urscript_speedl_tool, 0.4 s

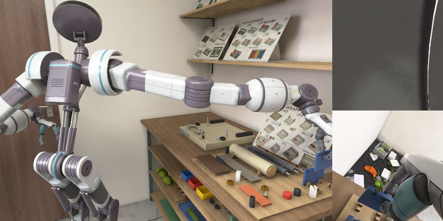R 635 411 884, 1 100 0, 35 0 -94, 2, tips 22 45 153, 31 67 154, 6 68 154. L -773 553 1470, 17 89 -43, -98 19 2, 93, tips 21 -1 153, 30 -115 154, 6 -115 154. Base. Camera 1397, -1 24 97, 100 2 0

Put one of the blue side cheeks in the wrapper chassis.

speedl(in_tool([0.015, -0.215, -0.035, 0.01, 0.01, 0.00]), a=5) # right
rq_move(255) # right
set_thumb([0.003, 0.001, 0.000]) # right
set_index([0.000, 0.000, 0.000]) # right
set_middle([0.000, 0.000, 0.000]) # right
speedl(in_tool([0.000, 0.000, 0.000, 0.00, 0.00, 0.00]), a=5) # left
rq_move(56) # left
set_thumb([0.000, 0.000, 0.000]) # left
set_index([0.000, 0.000, 0.000]) # left
set_middle([0.000, 0.000, 0.000]) # left
set_base([0.000, 0.000, 0.000])
